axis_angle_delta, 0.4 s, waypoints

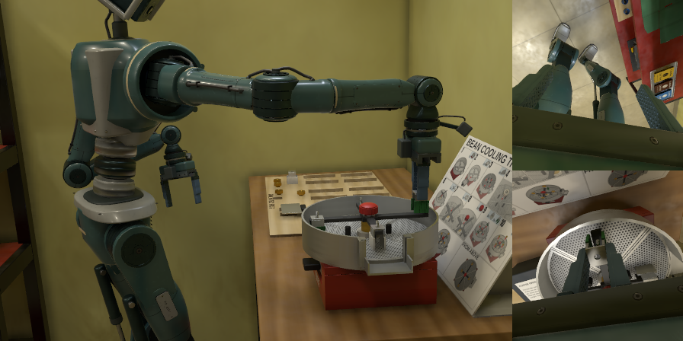R 421 -627 201, -1 0 -100, -50 -87 1, 23. L 227 156 37, 0 -24 -97, 44 -87 22, 110. Base. Camera -457 -1440 549, 50 83 -24, 85 -52 -5

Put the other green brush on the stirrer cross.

right position: 0.0 0.0 -1.1; gripper: 1.1
